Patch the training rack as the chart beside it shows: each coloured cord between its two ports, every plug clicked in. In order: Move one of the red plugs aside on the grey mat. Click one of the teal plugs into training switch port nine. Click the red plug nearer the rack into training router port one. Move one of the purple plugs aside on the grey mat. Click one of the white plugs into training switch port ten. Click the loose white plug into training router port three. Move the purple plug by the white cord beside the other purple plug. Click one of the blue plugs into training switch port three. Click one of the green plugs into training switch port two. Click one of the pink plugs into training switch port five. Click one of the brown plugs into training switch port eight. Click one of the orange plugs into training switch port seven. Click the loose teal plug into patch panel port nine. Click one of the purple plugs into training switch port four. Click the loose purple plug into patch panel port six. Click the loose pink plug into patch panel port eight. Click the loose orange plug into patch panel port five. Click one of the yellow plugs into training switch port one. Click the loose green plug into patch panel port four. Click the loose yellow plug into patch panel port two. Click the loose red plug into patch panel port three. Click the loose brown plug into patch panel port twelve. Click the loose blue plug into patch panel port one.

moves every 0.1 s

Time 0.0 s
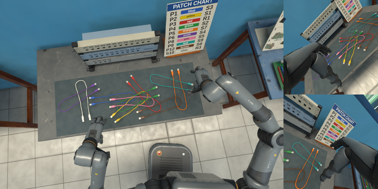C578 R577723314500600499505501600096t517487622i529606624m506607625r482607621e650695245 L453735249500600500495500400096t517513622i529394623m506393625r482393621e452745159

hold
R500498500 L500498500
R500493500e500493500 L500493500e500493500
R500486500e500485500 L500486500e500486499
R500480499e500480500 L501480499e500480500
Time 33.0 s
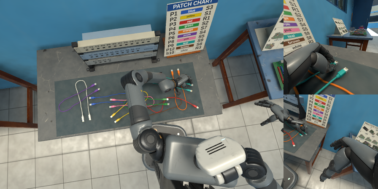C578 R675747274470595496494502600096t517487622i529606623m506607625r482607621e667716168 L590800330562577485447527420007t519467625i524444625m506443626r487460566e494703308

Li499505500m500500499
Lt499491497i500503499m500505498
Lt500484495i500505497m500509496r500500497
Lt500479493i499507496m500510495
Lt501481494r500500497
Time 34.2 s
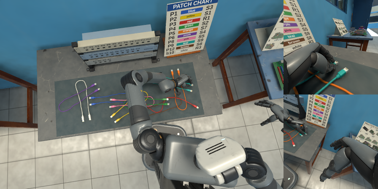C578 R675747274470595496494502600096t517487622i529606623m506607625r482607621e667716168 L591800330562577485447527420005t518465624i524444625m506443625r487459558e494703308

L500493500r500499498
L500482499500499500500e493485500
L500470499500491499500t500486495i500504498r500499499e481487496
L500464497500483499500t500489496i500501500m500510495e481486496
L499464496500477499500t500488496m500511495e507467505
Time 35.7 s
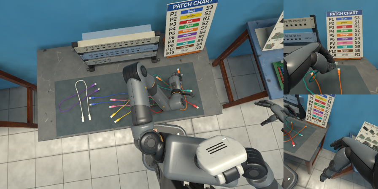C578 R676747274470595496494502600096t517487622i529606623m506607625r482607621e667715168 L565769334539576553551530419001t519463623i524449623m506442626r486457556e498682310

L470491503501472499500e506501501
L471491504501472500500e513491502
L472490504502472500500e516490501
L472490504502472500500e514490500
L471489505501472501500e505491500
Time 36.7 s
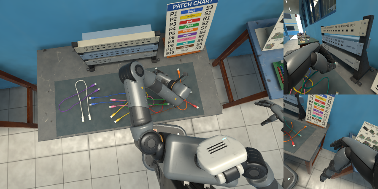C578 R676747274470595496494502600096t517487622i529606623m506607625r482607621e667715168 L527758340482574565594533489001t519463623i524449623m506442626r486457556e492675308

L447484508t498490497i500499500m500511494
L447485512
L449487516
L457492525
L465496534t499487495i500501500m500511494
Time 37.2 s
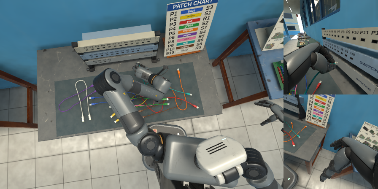C578 R675747274470595496494502600096t517487622i529606623m506607625r482607621e667715168 L500751348481574565594532490003t519464624i524448623m506443625r486457556e471665295

L477500535t498487496
L488503531t498486495m500512494
L496503521t499485495i500502499
L499501511t499484494m500513493
L500500504t499486495i500501499m500512494
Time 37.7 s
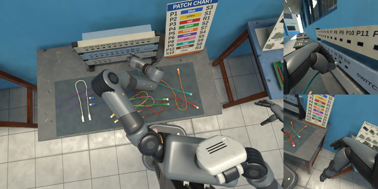C578 R676747274470595496494502600096t517487622i529606623m506607625r482607621e667715168 L493752362481574565594533490002t519464624i524448623m506443625r486457556e470666294

Lt498489496i501500500m500511494
Lm500511495
hold
hold
hold
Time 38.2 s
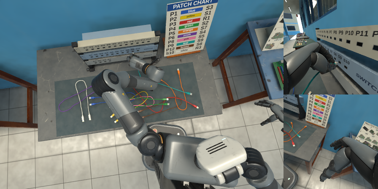C578 R676747274470595496494502600096t517487622i529606623m506607625r482607621e667715168 L493752362481574565594533490003t519464623i524447623m506443625r486457556e470666295

hold
L499502501502502503500
L499503502504505506500
L499503503505506508500
L499502503505506507500
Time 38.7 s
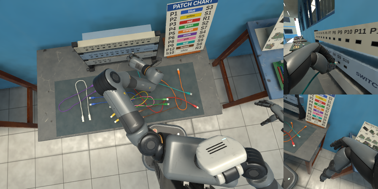C578 R676747274470595496494502600096t517487622i529606623m506607625r482607621e667715168 L493753363480569569590540486003t519464623i524447623m506443625r486457556e472667296

L500502502504505505500
L500501501503503503500
L500500501
hold
hold
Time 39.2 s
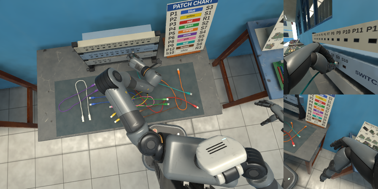C578 R676747274470595496494502600096t517487622i529606623m506607625r482607621e667715168 L493753364480565573588545484003t519464623i524447623m506443625r486457556e473668297

hold
L500500500500500501500
L500501501
L500501502
L500500503
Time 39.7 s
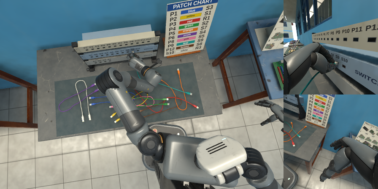C578 R676747274470595496494502600096t517487622i529606623m506607625r482607621e667715168 L493753364479565573587546484003t519464623i524447623m506443625r486457556e473669298

L499499503
L499499504
L499500505
L500501506t498489497i500503499m500511494
L500501507t498487496m500512494
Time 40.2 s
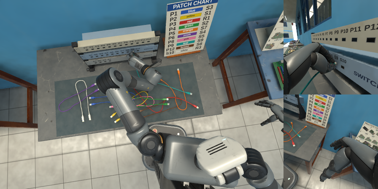C578 R676747274470595496494502600096t517487622i529606623m506607625r482607621e667715168 L493753366479565573587546484003t518465624i524448623m506443625r486457556e474669298

L500501507t499485495i500504498m500512493
L499502506t499483494i500504498m500512493
L499502505m500512494
hold
hold
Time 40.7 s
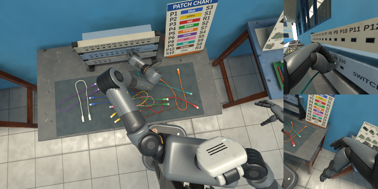C578 R676747274470595496494502600096t517487622i529606623m506607625r482607621e667715168 L493753367479565573587546484003t518465624i524448623m506444624r486457556e474669298

hold
Lt500487496i500503499m500509496
Lt500496499i500501500m500503499
Lt500501500i500499500m500499500
Lt500501500i500498500m500499500
Lt500502500i500497500m500498500
Lt500502499i500497500m500498499
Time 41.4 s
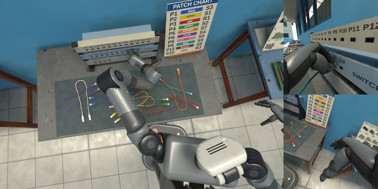C578 R676747274470595496494502600096t517487622i529606623m506607625r482607621e667715168 L493754368479565573587546484007t518467624i524446623m506441625r486457556e474669298

Lt500505500i501493501m500494500r500501502
Lt499505500i501491501m500493500r500501505
Lt499503500i501489502m500496500r500501505
Li501489502m500499500r500501506
L500500501i501489502r500501505
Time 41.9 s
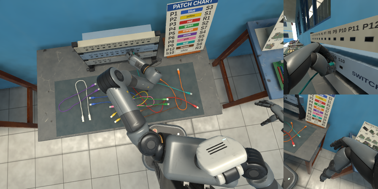C578 R676747274470595496494502600096t517487622i529606623m506607625r482607621e667715168 L493754368479565573587546484018t518472624i525440623m506435624r487459561e474669298

Li501489502r500501504
L499499501i501490502
L499499500i501490502r500500501
L498499498501499499500i501491502r500500501
L499502494509498494500
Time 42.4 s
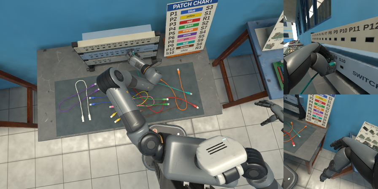C578 R676747274470595496494502600096t517487622i529606623m506607625r482607621e667715168 L493753367479564574587546484022t517472623i525432625m506435624r487460566e474669298

L499505490518496489500
L500506487522495487500i500503500
L500506487521496487500i499507499
L501504491514497491500e495520500
L500502496507498496500i500504499e493514498
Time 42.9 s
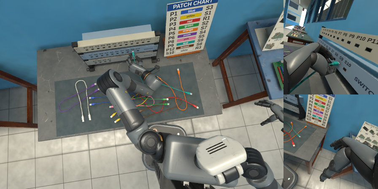C578 R676747274470595496494502600096t517487622i529606623m506607625r482607621e667715168 L493755362484541590596529504022t517472623i525433625m506435624r487460567e472679299

Li500502500
hold
hold
hold
L501500499500500499500t500498500i500503500m500503500
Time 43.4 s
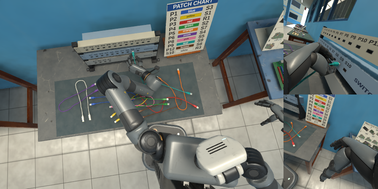C578 R676747274470595496494502600096t517487622i529606623m506607625r482607621e667715168 L493755361484539591596527505021t517472623i525435625m506435624r487460567e471680299

L501500498t500496500i499505500m500505500
Lt499496500i499506500m500505500
L500500500501500500500t499496500i499506500m500505500
Lt500496500i499506500m500505500
Lt500496500i499506500m500505500
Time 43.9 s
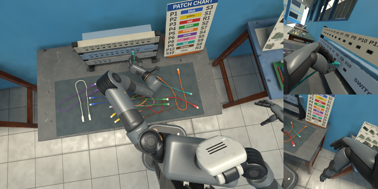C578 R676747274470595496494502600096t517487622i529606623m506607625r482607621e667715168 L494755361484539591596527505008t517467624i524443625m506442625r487460567e471681299

Lt500496500i499506500m500505500
Lt500496500i499507499m500505500
L499500501t500495500i500502499m500505500
L499500502t500494500m500505500
L500500504t501492498i499507498m500504498
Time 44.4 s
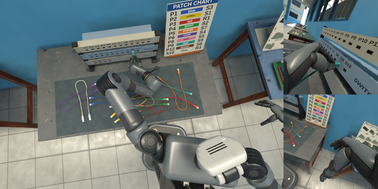C578 R676747274470595496494502600096t517487622i529606623m506607625r482607621e667715168 L493755361485539591596526505000t516463624i524450625m506449625r487460567e471681299

L500500505t502490497i500506498m500505497r500500498
L499501508t502490497
L498501510m500505498r500500498
L498501512
L497502516
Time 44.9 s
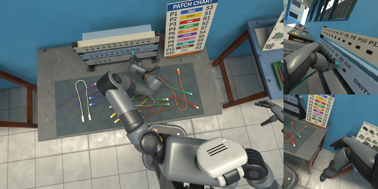C578 R676747273470595497494502600096t517487622i529606623m506607625r482607621e667715168 L493755362484539591596527505000t515462624i523453624m506449625r487460565e471681299

L498503517r500500499
L500503515
L502503515
L503504514
R500501505 L501503511
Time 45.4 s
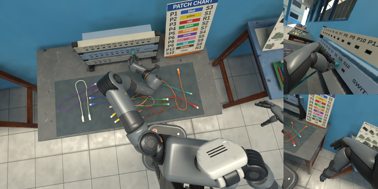C578 R675747273470595497494501600096t517487622i529606623m506607625r482607621e667715168 L493755363484538591596527506000t515462624i523453624m506450625r487460564e472681299

L499502508
L499502507
L500502507500501500500
hold
R499500503 L499502507
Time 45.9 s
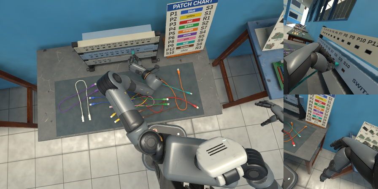C578 R676747273470595497494502600096t517487622i529606623m506607625r482607621e667715168 L493755363484538591596527505000t515462624i523453624m506449625r487460564e471681299

hold
hold
Li500503499
L500501507t502495498i500498500m500500499r500500501
L500501506t502503499i501491502m500492500r500500502
R500501502 L500500504t501509500i501485501m500486501r500500503
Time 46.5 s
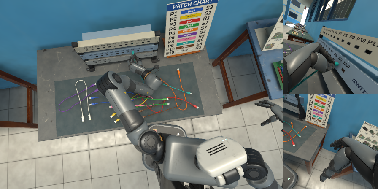C578 R676747274470595496494502600096t517487622i529606623m506607625r482607621e667715168 L493755363485539591596527505000t516462623i524452624m506448624r487460565e471680299

L501497496t501510500i502483502m500486501
L502494487499499500500t500507500i502482500
L505487472497496500500i501491499m500498499
L507479460494493500500i500498499
L508475454492490499500e500476495
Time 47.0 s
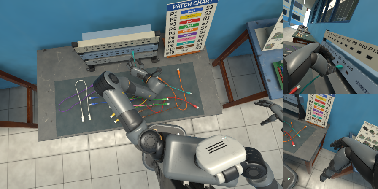C578 R676747274470595496494502600096t517487622i529606623m506607625r482607621e667715168 L495749352480543588596527509021t517472623i525434624m506435624r487460567e468677296

L505478454491488499500e516460501
L497494457490488500500e520467504
L489513462490487499500e512489504
L488532471490487498500e508510509
L490544480490487498500
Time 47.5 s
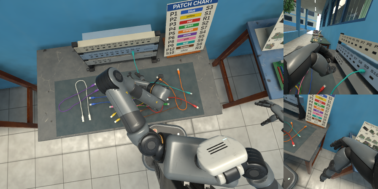C578 R676747274470595496494502600096t517487622i529606623m506607625r482607621e667715168 L493748331465556575593528523021t517472623i525435624m506435624r487460567e474668298

L493550488490487498500
L496552493490487497500
L499551496490488496500
L500548498491489496500
L499542500494492497500
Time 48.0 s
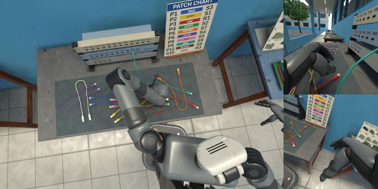C578 R676747274470595496494502600096t517487622i529606623m506607625r482607621e667715168 L490778325452571552586529541021t517472623i525435624m506435624r487460567e480686305

L499532500497496498500
L500519500
L500509500
L500503500
hold
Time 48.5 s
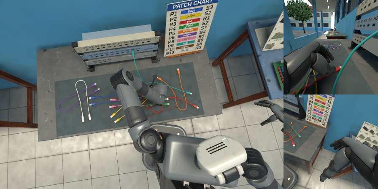C578 R676747274470595496494502600096t517487622i529606623m506607625r482607621e667715168 L489789325451573548585529543021t517472623i525435624m506435624r487460567e483693306

hold
hold
L495503505499501499500
L491508510498502498500
L488513514497503497500
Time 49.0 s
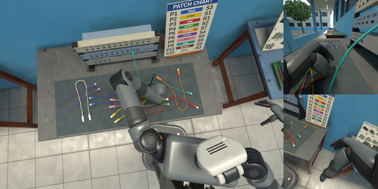C578 R676747274470595496494502600096t517487622i529606623m506607625r482607621e667715168 L488790327453574548586529541021t517472623i525435624m506435624r487460567e482693305

L487517514496503496500
L490519510
L495517505
L499512502
L500507500
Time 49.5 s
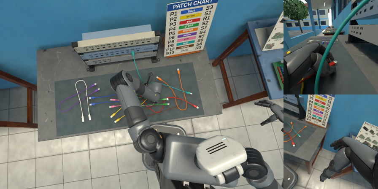C578 R676747274470595496494502600096t517487622i529606623m506607625r482607621e667715168 L484799332457577546588527538019t517471623i525435624m506435624r487460567e482696305

L500504500
hold
hold
Lt498503501
Lt498501501i500501500m500502500
Lt498498501i500504500m500504500
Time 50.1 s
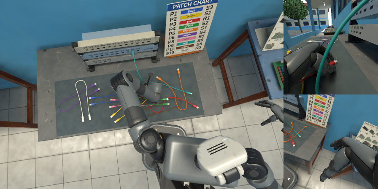C578 R676747274470595496494502600096t517487622i529606623m506607625r482607621e667715168 L484799331457577547589526538017t518469623i525435624m506436624r487460567e482697305

L498503501
L497504501t499497500i500504500m500504500
L496504501499500500500t499496500i500504500m500504500
Li500504500m500504500
Lt499501500i500504500m500499500
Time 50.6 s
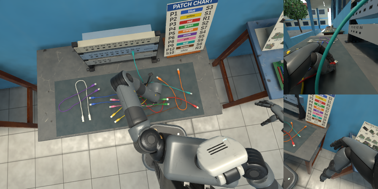C578 R676747274470595496494502600096t517487622i529606623m506607625r482607621e667715167 L484800332457578546589526538009t518466624i525441625m506441624r487460567e482697305

Lt499499500i500499500m500500501
Lt499493498i500502499m500503499r500500499
Lt500486496i500506498m500506498r500500497
Lt501483494i499508497m500508496
Lr500500497
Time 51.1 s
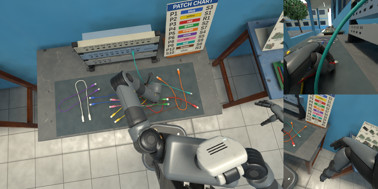C578 R676747274470595496494502600096t517487622i529606623m506607625r482607621e667715168 L484800332457578546589527538006t518464623i525442624m506441624r487460564e482697305

Lr500500497
Lt501486495r500500497
Lr500500497
hold
Lr500499497
L499502500
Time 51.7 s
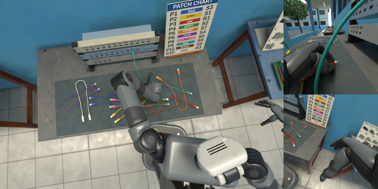C578 R676747274470595496494502600096t517487622i529606623m506607625r482607621e667715168 L484800332457577546589527538006t518463623i525442624m506441624r487460559e482697305

L499494500
L499482500r500499499
L499466500501503500500t500491497i500503499m500506497r500499499
L500453499501506500500t500492497i500500501m500507497r500499499
L500447499500508501500t500491497i500500501r500499499
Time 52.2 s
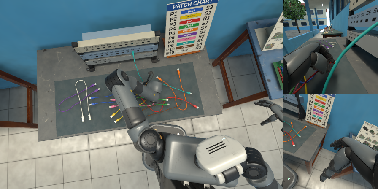C578 R676747274470595496494502600096t517487622i529606623m506607625r482607621e667715168 L484786332459578548590526534003t518463623i524446623m506440624r487458557e477686303

L499446499500509501500t500489496i500501499m500509496e482458484
L497448497500509501500t501488496i500503499e479460479
L492454495501509501500t501487495i500503498m500510496e477466474
L475474497501509502500i500504499e469480469
L455496500501509502500e456503458
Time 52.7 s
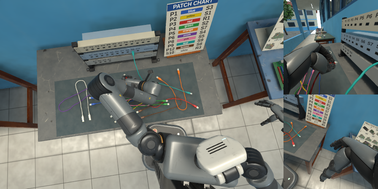C578 R676747274470595496494502600096t517487622i529606623m506607625r482607621e667715168 L479762331467577555595527518003t519462623i524445623m506441624r486457556e464668290

L444508502501509501500e449514447
L440510503501510501500e456515442
L442509503501510502500e467509445
L444509503500510502500e475508447
L445509507500510501500e483506456
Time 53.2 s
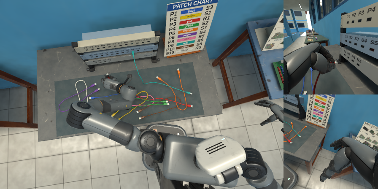C578 R675747274470595496494502600096t517487622i529606623m506607625r482607621e667715168 L453766333476576560596528503002t519462622i524445624m506441624r486457556e444674262

L446511513501510501500e490504471
L453514523501510501500t498488495m500510495e496506491
L463517532501509501500e500510508
L477515533501507501500
L489512529500504500500
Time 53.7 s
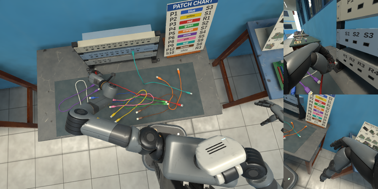C578 R675747274470595496494502600096t517487622i529606623m506607625r482607621e667715168 L429775346486575565594530486002t519462622i524446623m506441624r486457556e442678259

L496508520
L498504511
Lt498489496i500501499m500508496
Lt498492498i500499500m500507497
hold
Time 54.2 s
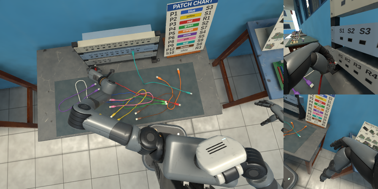C578 R676747274470595496494502600096t517487622i529606623m506607625r482607621e667715168 L428777351487575565594529485003t519463623i524446623m506441624r486457556e443681263

hold
hold
hold
L500501502503503504500
L501501504506506508500
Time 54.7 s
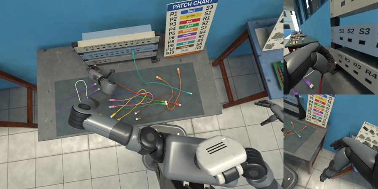C578 R676747274470595496494502600096t517487622i529606623m506607625r482607621e667715168 L428777352487574566593532484004t519463623i524445623m506441624r486457556e443681264

L501502504508508510500
L501502503508508509500
L501501503506506506500t497490497i500501500
L501500502504504504500
hold
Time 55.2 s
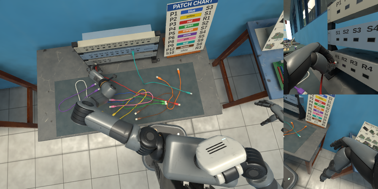C578 R676747274470595496494502600096t517487622i529606623m506607625r482607621e667715168 L429778354486564576586546478004t518463623i524445624m506442624r486457556e444686267

hold
hold
L500500501501502499500t498489496
L500501501501504498500t498490496
L499501501i500499500
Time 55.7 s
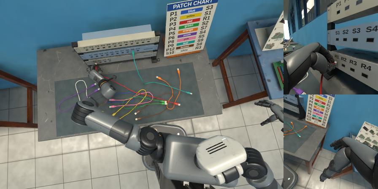C578 R676747274470595496494502600096t517487622i529606623m506607625r482607621e667715168 L429778354489563577586546475004t518463623i524445624m506441624r486457556e444686267

L499500502
L499499504
L499499505
L500500505i500502499
L500500506t498489496i500503499m500507497
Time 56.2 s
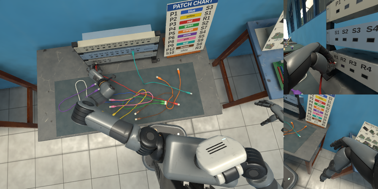C578 R676747274470595496494502600096t517487622i529606623m506607625r482607621e667715168 L428778355489563577586545475004t518464623i524445624m506442624r486457556e444686268

L500501507t498487496i500504499m500508497
L500501508t498485495m500508496
Li500503499
L501502507500501500500
Lt499485495
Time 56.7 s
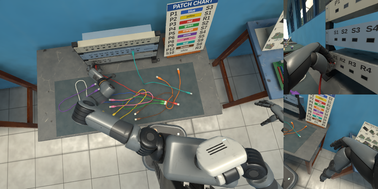C578 R676747274470595496494502600096t517487622i529606623m506607625r482607621e667715168 L428778357489563577586545475003t518463623i524447623m506442623r486457556e444687268

R500500501
hold
hold
Lt499487495m500507497
Lt499494498i500501499m500503499
Lt500501500i500499500m500499500
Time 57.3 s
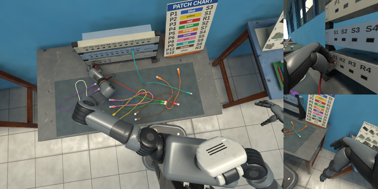C578 R676747274470595496494502600096t517487622i529606623m506607625r482607621e667715168 L428778357489563577586545475004t518464623i524446623m506441623r486457556e444687268

Lt500501500
R499500502 L500502504t500501500i500498500m500498500
Lt500501500i500497500m500498500
Lt500503500i500496500m500496500
R500500500 L500500499t499506500i501492502m500495501r500502504
